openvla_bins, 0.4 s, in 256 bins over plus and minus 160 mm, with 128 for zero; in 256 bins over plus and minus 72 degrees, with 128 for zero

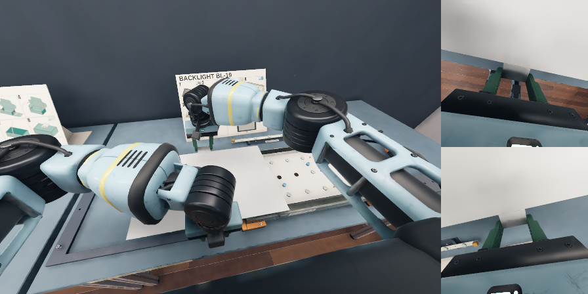R -69 0 600, -1 71 71, -99 11 -12, 50. L -15 223 378, 0 71 71, 99 -11 12, 50. Base. Head -10 45. Camera 493, 0 -71 -70

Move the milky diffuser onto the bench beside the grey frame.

128 128 128 128 128 128 92 128 128 128 128 128 128 92 129 181 128 128 128
